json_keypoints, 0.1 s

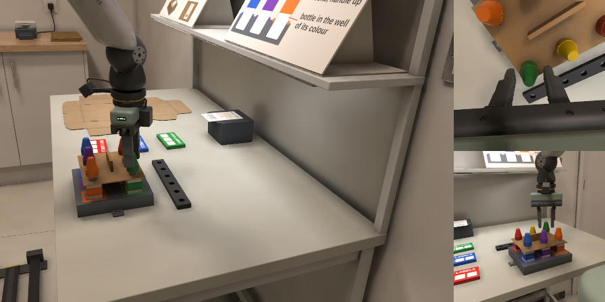R 419 99 109, 0 0 -100, 42 91 0, 37. Base. Camera 292 -695 465, 37 84 -39, 92 -38 5
{"arm": {"points": [418.7, 99.2, 228.8, 406.8, 73.4, 108.8, 431.0, 124.9, 108.8]}, "base": [0.0, 0.0, 0.000]}

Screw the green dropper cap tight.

{"arm": {"points": [418.7, 99.1, 219.5, 420.3, 70.6, 99.6, 417.2, 127.5, 99.5]}}
